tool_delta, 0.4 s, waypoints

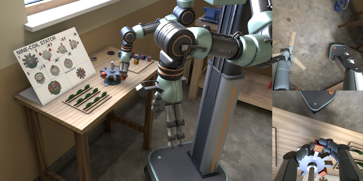R -36 763 1340, -5 100 -2, -23 -3 -97, 14, tips 0 -15 145, 12 11 144, -12 21 147. L 91 460 555, 0 100 0, -29 0 96, 126, tips 0 75 145, 12 -74 147, -12 -74 147. Base. Camera 835, 2 54 84, 100 -4 0

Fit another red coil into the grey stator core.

R491496500500500500486t500506497i500500500m500489497 L500500500500500500500 B500500500
